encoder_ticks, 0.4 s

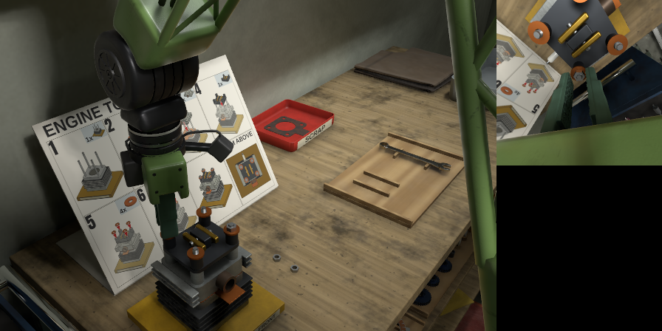R joints -17 14 125 0 41 112, 584 157 176, 0 0 -100, -99 11 0, 19. Torso joints 559. Base. Camera 66 285 614, 76 -37 -54, -44 -90 -1
1860,2208,3475,2052,2510,3327,19,559,0,0,2048

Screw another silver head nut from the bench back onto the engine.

1899,2186,3467,2052,2540,3161,19,559,0,0,2048
